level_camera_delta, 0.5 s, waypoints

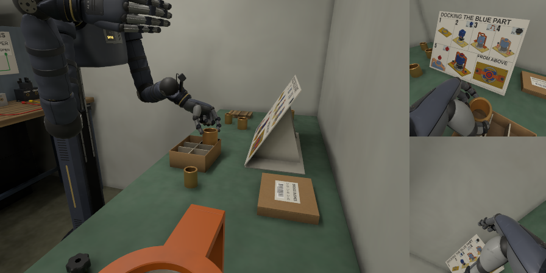R -125 -77 630, 67 10 74, 74 5 -67, 96, tips 15 -12 123, 21 106 124, 4 106 125, -13 107 122, -28 104 102. L 17 283 864, 26 77 -59, -91 -1 -41, 33, tips 15 -14 124, 15 -79 125, 6 -45 63, -10 -42 56, -22 -42 51. Base. Camera 385, 0 34 94, 100 1 0

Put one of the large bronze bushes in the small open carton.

R500500500 L499512500500500500485t502479497i502521496m500500500r500500500l501500500
